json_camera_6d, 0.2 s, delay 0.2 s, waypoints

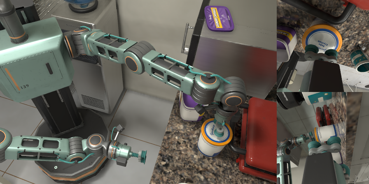R 26 239 831, 97 20 -15, -1 63 78, 0. L 282 124 805, 5 66 75, -17 75 -64, 0. Camera 863, 0 -62 -78
{"right": {"position": [0.026, 0.239, 0.831], "rotation": [-0.251, 0.750, -0.612, -0.005, 0.631, 0.776], "gripper": 0.000}, "left": {"position": [0.282, 0.124, 0.805], "rotation": [0.985, 0.092, -0.148, -0.166, 0.748, -0.643], "gripper": 0.000}}

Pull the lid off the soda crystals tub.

{"right": {"position": [0.026, 0.238, 0.831], "rotation": [-0.245, 0.750, -0.614, -0.017, 0.630, 0.776], "gripper": 0.000}, "left": {"position": [0.285, 0.146, 0.830], "rotation": [0.984, 0.082, -0.160, -0.167, 0.746, -0.644], "gripper": 0.000}}
